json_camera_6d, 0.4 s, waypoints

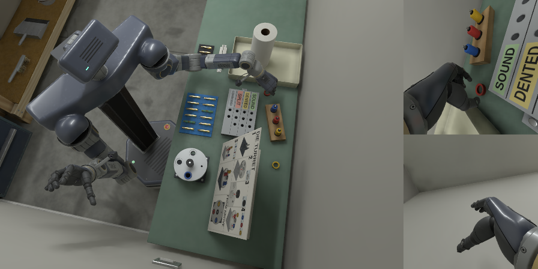R -341 159 725, 42 52 -75, -45 -60 -66, 96, tips 15 -12 123, 21 106 124, 4 106 125, -13 107 122, -28 104 102. L 344 -231 1373, 33 11 94, -68 -66 32, 29, tips 15 -16 124, 15 -77 125, 7 -44 74, -10 -40 66, -21 -39 59. Base. Camera 1271, -6 -33 -94
{"right": {"position": [-0.341, 0.159, 0.725], "rotation": [0.790, -0.613, 0.016, -0.449, -0.597, -0.664], "gripper": 0.096, "thumb": [0.015, -0.012, 0.123], "index": [0.021, 0.106, 0.124], "middle": [0.004, 0.106, 0.125], "ring": [-0.013, 0.107, 0.122], "little": [-0.028, 0.104, 0.102]}, "left": {"position": [0.344, -0.231, 1.373], "rotation": [-0.655, 0.742, 0.141, -0.679, -0.660, 0.320], "gripper": 0.029, "thumb": [0.015, -0.016, 0.124], "index": [0.015, -0.077, 0.125], "middle": [0.007, -0.044, 0.074], "ring": [-0.010, -0.040, 0.066], "little": [-0.021, -0.039, 0.059]}, "base": [0.000, 0.000, 0.000]}

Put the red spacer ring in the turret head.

{"right": {"position": [-0.340, 0.159, 0.725], "rotation": [0.790, -0.613, 0.015, -0.450, -0.596, -0.665], "gripper": 0.096, "thumb": [0.015, -0.012, 0.123], "index": [0.021, 0.106, 0.124], "middle": [0.004, 0.106, 0.125], "ring": [-0.013, 0.107, 0.122], "little": [-0.028, 0.104, 0.102]}, "left": {"position": [0.346, -0.223, 1.396], "rotation": [-0.655, 0.743, 0.140, -0.680, -0.660, 0.320], "gripper": 0.020, "thumb": [0.015, -0.024, 0.124], "index": [0.015, -0.070, 0.125], "middle": [0.007, -0.044, 0.075], "ring": [-0.010, -0.040, 0.067], "little": [-0.021, -0.040, 0.059]}, "base": [0.000, 0.000, 0.000]}
